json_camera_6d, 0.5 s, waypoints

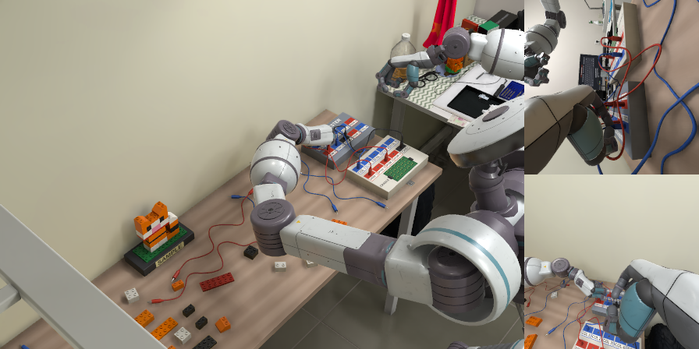R 403 -251 2150, -37 89 25, -75 -45 49, 6, tips 24 39 134, 26 78 135, 9 54 92. L 190 -131 2323, 4 -10 99, -99 13 5, 0, tips 24 -48 132, 28 -66 135, 9 -54 87. Camera 1560, -1 -73 -68
{"right": {"position": [0.403, -0.251, 2.150], "rotation": [-0.547, 0.004, -0.837, -0.750, -0.447, 0.488], "gripper": 0.006, "thumb": [0.024, 0.039, 0.134], "index": [0.026, 0.078, 0.135], "middle": [0.009, 0.054, 0.092]}, "left": {"position": [0.190, -0.131, 2.323], "rotation": [0.137, 0.986, 0.092, -0.990, 0.133, 0.055], "gripper": 0.000, "thumb": [0.024, -0.048, 0.132], "index": [0.028, -0.066, 0.135], "middle": [0.009, -0.054, 0.087]}}

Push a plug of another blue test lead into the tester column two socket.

{"right": {"position": [0.402, -0.251, 2.151], "rotation": [-0.547, 0.003, -0.837, -0.750, -0.446, 0.489], "gripper": 0.006, "thumb": [0.024, 0.040, 0.134], "index": [0.026, 0.077, 0.135], "middle": [0.009, 0.054, 0.092]}, "left": {"position": [0.188, -0.120, 2.334], "rotation": [0.136, 0.987, 0.090, -0.990, 0.132, 0.054], "gripper": 0.001, "thumb": [0.026, -0.061, 0.126], "index": [0.031, -0.053, 0.127], "middle": [0.009, -0.055, 0.080]}}
